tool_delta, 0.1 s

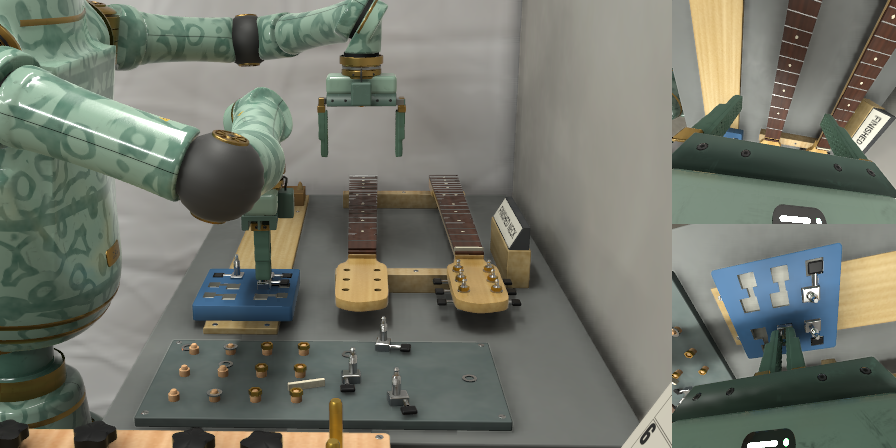R -104 422 1180, 1 100 0, -2 0 100, 8. L 40 305 1435, 1 100 -1, 100 -1 -3, 110. Base. Camera 469, 0 29 96, 100 1 0

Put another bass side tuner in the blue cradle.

R500500504500500499492 L500500500 B500500500
